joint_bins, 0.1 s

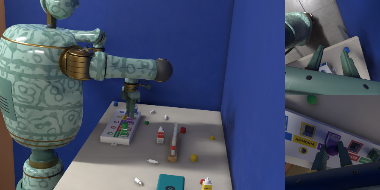R joints 91 27 -104 109 108 -91 122, 406 -86 80, 0 0 -100, -21 -98 0, 25. L joints 89 55 -83 111 125 -114 11, 440 262 177, 0 1 -100, 99 12 0, 40. Torso joints 371. Base. Camera -622 -1439 731, 60 74 -31, 79 -62 5

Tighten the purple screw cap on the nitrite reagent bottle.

129 128 127 128 128 130 140 0 128 128 128 128 128 128 128 93 128 128 128 128
